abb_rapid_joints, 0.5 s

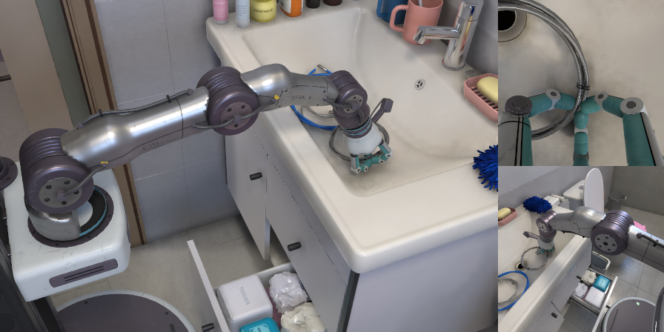R joints 0 73 38 46 97, 667 0 733, 40 0 -92, -12 -99 -5, 4, tips 0 -14 110, 5 3 109, -6 3 108. Torso joints 483. Camera 122 -694 1572, 25 66 -71, 93 -37 -1
MoveAbsJ [0.0,72.9,37.7,45.6,97.3], vmax, fine, tool0;
g_MoveTo 4.4;
Set_thumb [0.0,-13.9,110.2];
Set_index [5.5,3.2,109.1];
Set_middle [-5.5,3.2,108.4];
Set_torso [483.4];

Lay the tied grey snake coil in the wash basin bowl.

MoveAbsJ [0.0,73.5,38.0,44.8,97.4], vmax, fine, tool0;
g_MoveTo 0.0;
Set_thumb [0.0,6.0,93.2];
Set_index [-6.5,-11.8,90.1];
Set_middle [-2.5,-9.8,103.5];
